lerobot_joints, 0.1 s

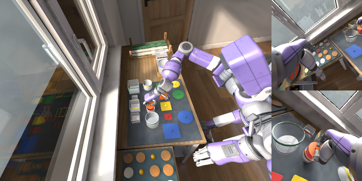R joints 145 42 -115 106 -118 59 -105, 607 -143 82, 3 0 -100, 100 0 3, 4, tips 18 33 106, 18 59 108, 7 45 63, -10 43 56. L joints 156 71 -67 120 97 -106 50, 407 271 338, 0 0 -100, -100 0 0, 96, tips 15 12 123, 21 -106 124, 4 -106 125, -13 -107 122. Torso joints 285. Base. Camera 626 380 915, 8 -63 -77, -99 5 -13
{"right_j1.pos": 144.7, "right_j2.pos": 42.5, "right_j3.pos": -115.4, "right_j4.pos": 106.2, "right_j5.pos": -118.2, "right_j6.pos": 58.7, "right_j7.pos": -105.0, "right_grip.pos": 4, "right_thumb_x.pos": 17.5, "right_thumb_y.pos": 33.2, "right_thumb_z.pos": 106.0, "right_index_x.pos": 18.2, "right_index_y.pos": 59.5, "right_index_z.pos": 107.8, "right_middle_x.pos": 6.6, "right_middle_y.pos": 44.6, "right_middle_z.pos": 63.1, "right_ring_x.pos": -10.1, "right_ring_y.pos": 42.7, "right_ring_z.pos": 55.7, "left_j1.pos": 156.3, "left_j2.pos": 71.1, "left_j3.pos": -67.0, "left_j4.pos": 120.5, "left_j5.pos": 97.3, "left_j6.pos": -106.0, "left_j7.pos": 50.1, "left_grip.pos": 100, "left_thumb_x.pos": 15.1, "left_thumb_y.pos": 12.0, "left_thumb_z.pos": 123.1, "left_index_x.pos": 21.1, "left_index_y.pos": -105.7, "left_index_z.pos": 124.2, "left_middle_x.pos": 4.0, "left_middle_y.pos": -106.2, "left_middle_z.pos": 125.3, "left_ring_x.pos": -12.5, "left_ring_y.pos": -106.9, "left_ring_z.pos": 121.5, "t1.pos": 285.2, "forward.pos": 0.0, "left.pos": 0.0, "turn_left.pos": 0.0}

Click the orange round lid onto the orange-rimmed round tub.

{"right_j1.pos": 144.2, "right_j2.pos": 42.5, "right_j3.pos": -115.5, "right_j4.pos": 106.2, "right_j5.pos": -118.9, "right_j6.pos": 58.5, "right_j7.pos": -104.6, "right_grip.pos": 0, "right_thumb_x.pos": 18.6, "right_thumb_y.pos": 37.5, "right_thumb_z.pos": 104.0, "right_index_x.pos": 19.3, "right_index_y.pos": 53.7, "right_index_z.pos": 104.9, "right_middle_x.pos": 6.6, "right_middle_y.pos": 44.7, "right_middle_z.pos": 63.1, "right_ring_x.pos": -10.1, "right_ring_y.pos": 42.7, "right_ring_z.pos": 55.6, "left_j1.pos": 156.3, "left_j2.pos": 71.1, "left_j3.pos": -67.0, "left_j4.pos": 120.4, "left_j5.pos": 97.3, "left_j6.pos": -106.0, "left_j7.pos": 50.1, "left_grip.pos": 100, "left_thumb_x.pos": 15.1, "left_thumb_y.pos": 12.0, "left_thumb_z.pos": 123.1, "left_index_x.pos": 21.1, "left_index_y.pos": -105.7, "left_index_z.pos": 124.2, "left_middle_x.pos": 4.0, "left_middle_y.pos": -106.2, "left_middle_z.pos": 125.3, "left_ring_x.pos": -12.5, "left_ring_y.pos": -106.9, "left_ring_z.pos": 121.5, "t1.pos": 285.2, "forward.pos": 0.2, "left.pos": 0.1, "turn_left.pos": 0.0}
